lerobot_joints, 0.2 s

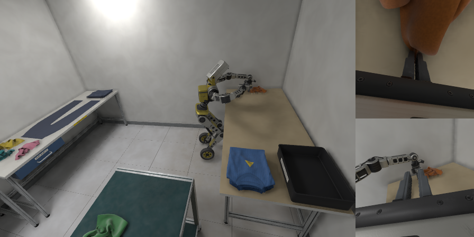R joints 152 69 -144 128 -138 -16 -114, 419 -109 1119, 46 89 0, 89 -46 0, 15. L joints 94 29 -109 42 -75 81 13, 605 319 819, 1 0 -100, 4 -100 0, 4. Torso joints 298. Base. Camera -172 -1970 1913, -11 84 -54, 99 5 -13
{"right_j1.pos": 151.7, "right_j2.pos": 69.1, "right_j3.pos": -143.8, "right_j4.pos": 128.3, "right_j5.pos": -138.1, "right_j6.pos": -15.7, "right_j7.pos": -114.4, "right_grip.pos": 13, "left_j1.pos": 94.0, "left_j2.pos": 29.5, "left_j3.pos": -108.6, "left_j4.pos": 41.5, "left_j5.pos": -75.1, "left_j6.pos": 81.1, "left_j7.pos": 12.5, "left_grip.pos": 4, "t1.pos": 298.0, "forward.pos": 0.0, "left.pos": 0.0, "turn_left.pos": 0.0}

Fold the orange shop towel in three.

{"right_j1.pos": 151.7, "right_j2.pos": 69.1, "right_j3.pos": -143.8, "right_j4.pos": 128.3, "right_j5.pos": -138.1, "right_j6.pos": -15.7, "right_j7.pos": -114.4, "right_grip.pos": 13, "left_j1.pos": 97.0, "left_j2.pos": 30.1, "left_j3.pos": -107.9, "left_j4.pos": 44.2, "left_j5.pos": -75.4, "left_j6.pos": 82.2, "left_j7.pos": 12.6, "left_grip.pos": 2, "t1.pos": 298.0, "forward.pos": 0.0, "left.pos": 0.1, "turn_left.pos": 0.0}
